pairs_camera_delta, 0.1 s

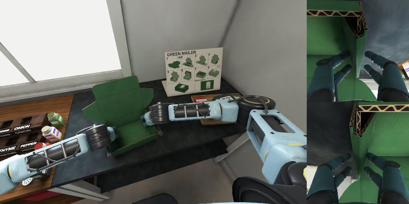R -20 95 661, -21 22 95, -91 31 -28, 31, tips 19 -23 131, 19 25 131, -19 22 131, -19 -23 131. L -229 169 594, -23 24 94, -90 30 -30, 30, tips 18 23 131, 19 -24 131, -19 -23 131, -19 23 131. Base. Head -15 47. Camera 612, 0 -68 -73

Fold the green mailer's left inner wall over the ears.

R: position x=+2 y=-13 z=-21 rotation rx=-11.1 ry=+3.3 rz=-3.1 grip=-2 thumb thumb_x=+0 thumb_y=+0 thumb_z=+0 index index_x=+0 index_y=-1 index_z=+0 middle middle_x=+0 middle_y=+0 middle_z=+0 ring ring_x=+0 ring_y=-1 ring_z=-1 | L: position x=+2 y=-13 z=-21 rotation rx=-10.6 ry=+4.0 rz=-3.8 grip=-1 thumb thumb_x=+0 thumb_y=+0 thumb_z=+0 index index_x=+0 index_y=+2 index_z=-1 middle middle_x=+0 middle_y=+0 middle_z=+0 ring ring_x=+0 ring_y=+0 ring_z=+0 | base forward=+0 left=+0 turn_left=+0.0
